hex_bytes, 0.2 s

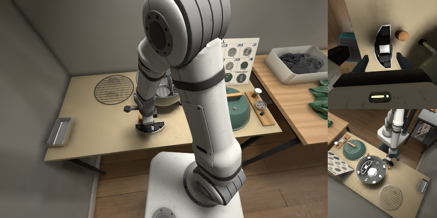R -77 658 337, 0 100 0, -12 0 99, 82. Camera 1490, 0 84 55, 100 0 0

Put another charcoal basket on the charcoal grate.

7FF8059287FD80F7F1407
